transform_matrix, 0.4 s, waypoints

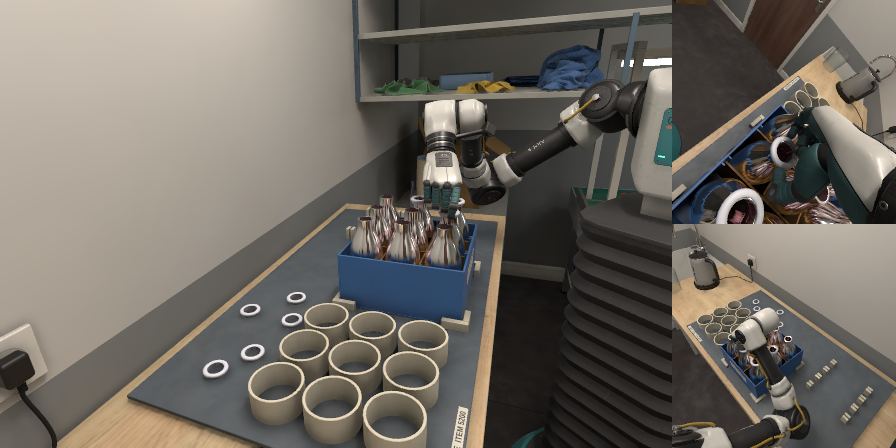R 420 -252 1100, 0 0 -100, 59 80 0, 28, tips 16 17 107, 16 77 107, 6 43 74, -10 40 66, -22 39 60. Base. Camera 1008 361 1409, -43 -83 -36, -88 47 -5
matrix: -0.804 0.595 0.001 0.420 0.595 0.804 -0.001 -0.252 -0.001 0.000 -1.000 1.100; gripper: 0.028; thumb: 0.016 0.017 0.107; index: 0.016 0.077 0.107; middle: 0.006 0.043 0.074; ring: -0.010 0.040 0.066; little: -0.022 0.039 0.060
base: 0.000 0.000 0.000

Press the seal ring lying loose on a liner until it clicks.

matrix: -0.804 0.595 0.001 0.419 0.595 0.804 -0.001 -0.251 -0.001 0.000 -1.000 1.113; gripper: 0.030; thumb: 0.016 0.016 0.106; index: 0.016 0.078 0.107; middle: 0.006 0.043 0.073; ring: -0.010 0.040 0.065; little: -0.021 0.039 0.060
